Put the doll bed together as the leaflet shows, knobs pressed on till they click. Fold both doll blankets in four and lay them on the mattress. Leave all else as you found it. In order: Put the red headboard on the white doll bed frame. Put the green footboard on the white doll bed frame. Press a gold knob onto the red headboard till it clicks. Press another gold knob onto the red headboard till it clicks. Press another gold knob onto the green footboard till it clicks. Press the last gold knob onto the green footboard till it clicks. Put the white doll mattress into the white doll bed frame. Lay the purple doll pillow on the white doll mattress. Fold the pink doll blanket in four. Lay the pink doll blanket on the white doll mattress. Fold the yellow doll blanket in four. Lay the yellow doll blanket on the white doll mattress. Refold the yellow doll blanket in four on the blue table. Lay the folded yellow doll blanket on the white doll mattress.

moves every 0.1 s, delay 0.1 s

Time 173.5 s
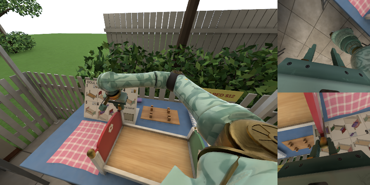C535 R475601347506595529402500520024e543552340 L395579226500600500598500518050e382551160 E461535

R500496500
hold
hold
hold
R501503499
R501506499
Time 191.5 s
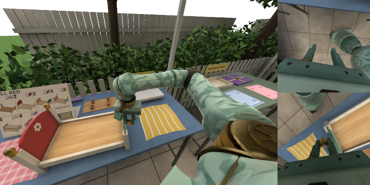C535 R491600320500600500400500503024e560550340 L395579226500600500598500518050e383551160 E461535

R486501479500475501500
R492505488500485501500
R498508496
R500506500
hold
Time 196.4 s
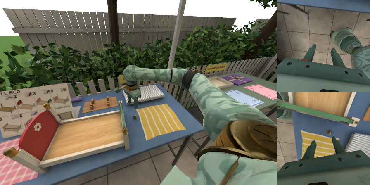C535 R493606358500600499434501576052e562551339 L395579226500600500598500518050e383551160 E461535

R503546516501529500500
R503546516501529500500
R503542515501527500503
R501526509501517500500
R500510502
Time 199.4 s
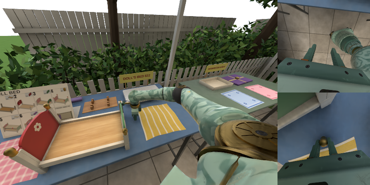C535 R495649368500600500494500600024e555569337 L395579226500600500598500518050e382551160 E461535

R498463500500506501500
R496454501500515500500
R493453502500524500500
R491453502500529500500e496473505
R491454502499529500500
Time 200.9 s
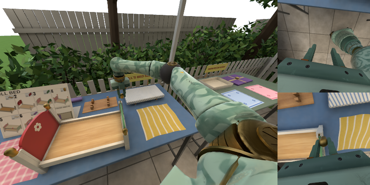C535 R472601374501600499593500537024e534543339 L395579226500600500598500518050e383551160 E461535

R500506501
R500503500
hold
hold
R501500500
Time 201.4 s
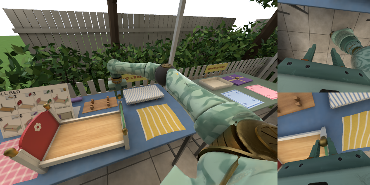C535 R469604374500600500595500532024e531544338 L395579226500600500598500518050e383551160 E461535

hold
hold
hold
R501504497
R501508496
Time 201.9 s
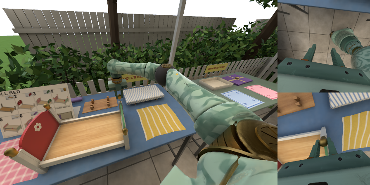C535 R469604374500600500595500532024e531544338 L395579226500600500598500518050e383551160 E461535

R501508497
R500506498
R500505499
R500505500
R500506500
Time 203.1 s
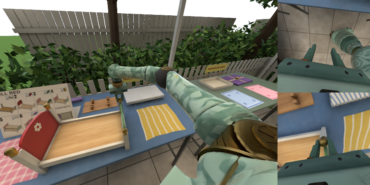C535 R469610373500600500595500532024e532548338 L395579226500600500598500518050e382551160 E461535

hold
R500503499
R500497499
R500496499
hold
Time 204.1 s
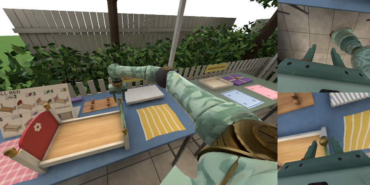C535 R469609373500600500595500532046e532547338 L395579226500600500598500518050e383551160 E461535

R516459508509492496500e513474502
R529475515514487493506
R539487521517484491500
R542494524519482490507
R543497524520481489500
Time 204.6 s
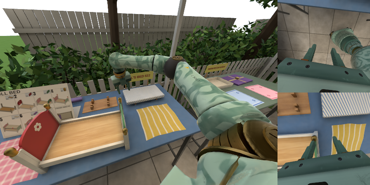C535 R480592379507598520587484547058e542537339 L395579226500600500598500518050e383551160 E461535

R543497524520481489506
R545497524519482489500
R546501525519482490506
R540512523519483491500
R532524519519483490507
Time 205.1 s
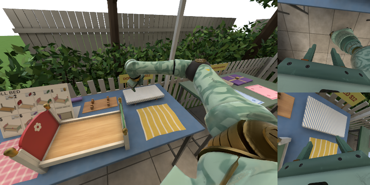C535 R504591393511581558561449561077e566541339 L395579226500600500598500518050e383551160 E461535

R524530515519482490500
R518533512520481490507
R515537511521480490500e516517493
R514541510521480490507
R514543509521480490500
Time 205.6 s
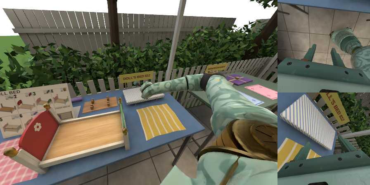C535 R517607401498553585528419551091e581551334 L395579226500600500598500518050e382551160 E461535

R515545509521480490507
R514544508521480490500
R512541506519482490500
R507527502511488494500
R502510500504495498500
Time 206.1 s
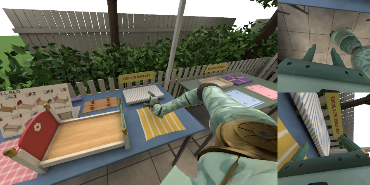C535 R524630406473520594497402520105e581565332 L395579226500600500598500518050e382551160 E461535

R500501500501499500500
hold
hold
hold
hold
R494505515e484503505
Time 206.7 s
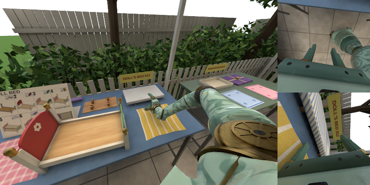C535 R524633406469517593494402517105e580567332 L395579226500600500598500518050e382551160 E461535

R489510530e471509508
R488508533e471510506
R490504528e476509504
R492501525e477508503
R492501524
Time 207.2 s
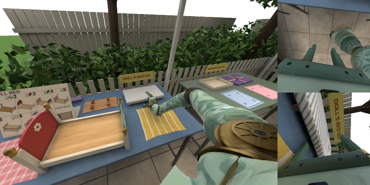C535 R520636419469517593494402516105e568571335 L395579226500600500598500518050e383551160 E461535

R495500516500500500460
R499500505500500500460
R501500501500501500460
R501499500500501500460
R500499500500500500460
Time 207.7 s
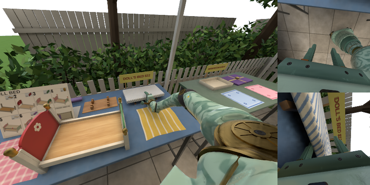C535 R518637426469518593494402517063e562573335 L395579226500600500598500518050e382551160 E461535

R500499500500500500466
hold
hold
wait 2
R501481499
R499462497
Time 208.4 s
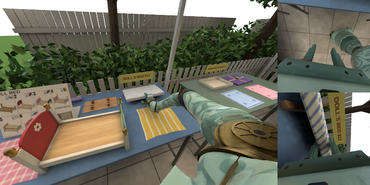C535 R517636426469517593494402517034e562573335 L395579226500600500598500518050e383551160 E461535

R492452488e526466503
R484452476e525469500
R478454467e522475498
R475455463e517480497
R474455461e513484497
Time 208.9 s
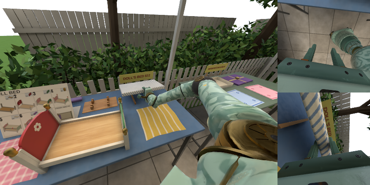C535 R510612414470519593494402518034e575557336 L395579226500600500598500518050e383551160 E461535

R474455461e509485498
R474455461
R473455461
R473455461
R475458463
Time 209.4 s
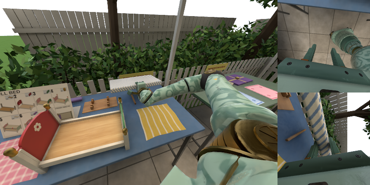C535 R497588393469519593494402517033e579549335 L395579226500600500598500518050e382551160 E461535

R484474477
R494490492
hold
hold
hold
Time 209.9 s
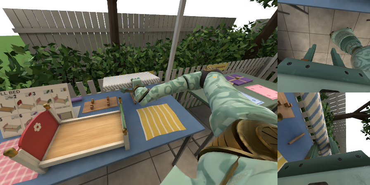C535 R491579385469518593494402517033e577547336 L395579226500600500598500518050e382551160 E461535

B499505500
B498515500
B498525499
B498534499
B497541499
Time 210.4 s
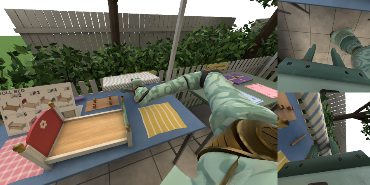C535 R491579385469518593494402517033e578547337 L395579226500600500598500518050e384551161 E461535

B496546499
B496548499
B496548499
B496547500
B496542500
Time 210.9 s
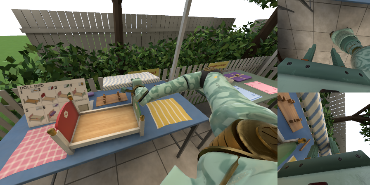C535 R491579385469518593494402517033e579547338 L395579226500600500598500518050e385551162 E461535

B497535499
B498527499
B499517500
hold
hold
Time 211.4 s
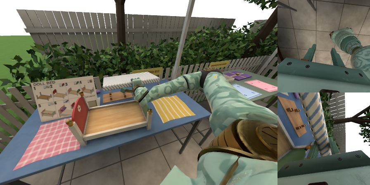C535 R491579385469518593494402517033e578547336 L396579226500600500598500518050e383551161 E461535

hold
E510502
E534506
E561511
E577513
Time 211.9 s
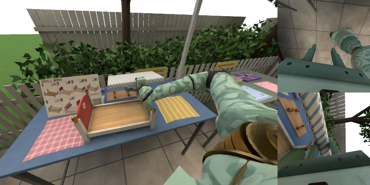C536 R504579385476518595495402517033e585547330 L396579234500600500599500510050e378551170 E466536

E570512
hold
hold
hold
hold
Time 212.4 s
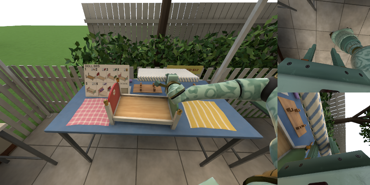C539 R547578379503518598500402518033e611546304 L402577263500600500599500483050e368550206 E482538

hold
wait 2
R482498485501501500500
R464497471
R455497466500501500500e465507524
R454497466500501500500
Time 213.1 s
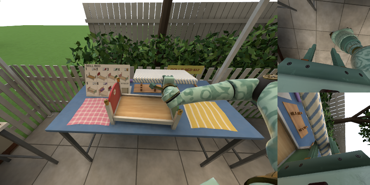C539 R539577371505518598501402518033e606547307 L403577264500600500598500482050e367550207 E482538

R455496466501501500500
R456496466
R456496466501501500500e452531514
R459497468
R474498480
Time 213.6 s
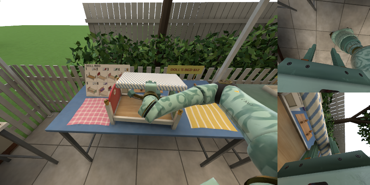C539 R516575353508518598501402518033e583559317 L403577264500600500598500482050e367550207 E482538

R490499492501500501500
hold
hold
hold
R500499499
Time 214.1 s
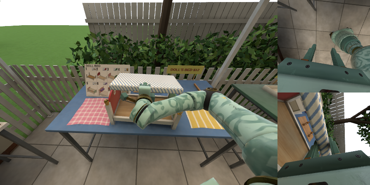C539 R511575350508517598502402517033e575567317 L403577264500600500598500482050e367550207 E482538

hold
R500509499
R498526500
R498539500e497502500
R499544500
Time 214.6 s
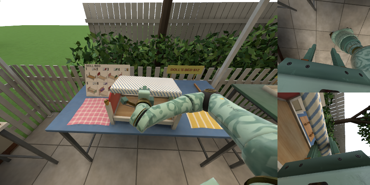C539 R511581350508517598502401517033e575569317 L403577264500600500598500482050e367550207 E482538

R500545499500499500500
R500546499
R500545499e491511498
R500545499e488511498
R500534499
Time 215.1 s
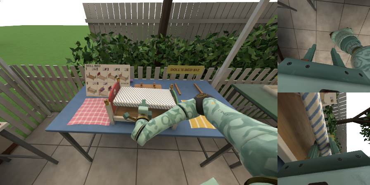C539 R510608350507517598502401517033e571574315 L403577264500600500598500482050e367549207 E482538

R500516499
R501504499
hold
hold
hold
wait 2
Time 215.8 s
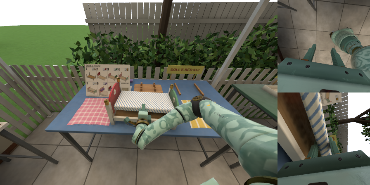C539 R510615350507518598502402517033e569576315 L403577264500600500598500482050e368550207 E482538

R499499500
hold
hold
hold
R500504500
R500509501
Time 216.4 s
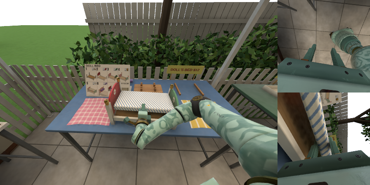C539 R510615350508518598502402517033e569576315 L403577264500600500598500482050e368550207 E482538

R500511501
R500511500
R499512500
R499510501500501500516
R500502501
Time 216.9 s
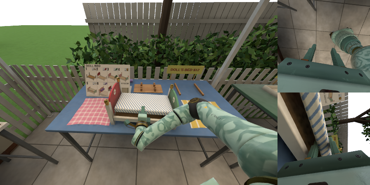C539 R510622351508517598502402517034e567578314 L403577264500600500598500482050e367550207 E482538

R501496501498500500511e500493503
R501497502491500500500e503483507
R501501502483500501509
R501500502479500502500
R500502501478500502506
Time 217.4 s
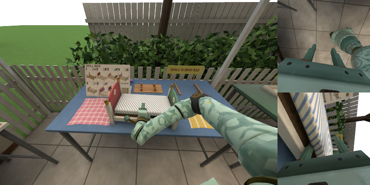C539 R510622352508535594503406534067e568573316 L403577264500600500598500482050e368550207 E482538

R500501502478500502500
R500502501478500503504e510477505
R501503501478500503500
R501502500478500502500
R499497495482500502500
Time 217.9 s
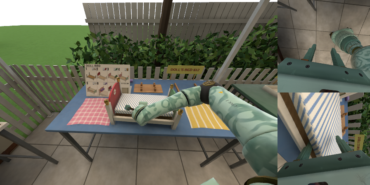C539 R510623352506570571506428570077e573561319 L403577264500600500598500482050e368549207 E482538

R499491488487500501500
R498478481493500501500
R498469478497500501503
R499478485
R500492494
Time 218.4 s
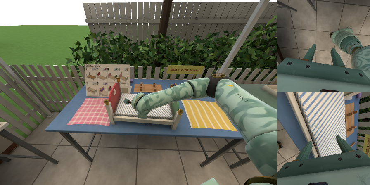C539 R509614344504581558507442581080e576553320 L403577264500600500598500482050e368549207 E482538

hold
R500499500
hold
hold
hold
R519487504
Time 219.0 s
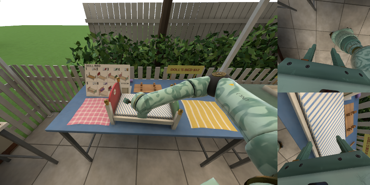C539 R509613343504581558507442581080e576552320 L403577264500600500598500482050e368549207 E482538

R538474509
R545469510
R545470510
R544470510500501499500
R544470510
